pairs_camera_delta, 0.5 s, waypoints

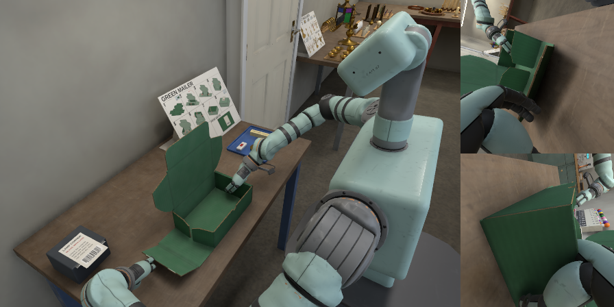R -1 136 1145, -47 57 67, -51 44 -74, 6, tips 11 24 104, 17 43 103, 4 43 104. L -245 343 832, -27 57 78, -57 56 -61, 65, tips 12 0 105, 18 -77 105, 3 -78 105. Base. Camera 804, 0 -81 -58

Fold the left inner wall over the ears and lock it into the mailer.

R: position x=+0 y=+7 z=+6 rotation rx=+0.7 ry=-1.2 rz=+1.1 grip=-6 thumb thumb_x=+2 thumb_y=+10 thumb_z=-2 index index_x=+0 index_y=-1 index_z=+0 middle middle_x=+0 middle_y=-2 middle_z=+0 | L: position x=+12 y=+0 z=+15 rotation rx=+0.1 ry=+0.5 rz=-0.8 thumb thumb_x=+0 thumb_y=-1 thumb_z=+0 index index_x=+0 index_y=+0 index_z=+0 middle middle_x=+0 middle_y=+0 middle_z=+0 | base forward=+0 left=+0 turn_left=+0.0
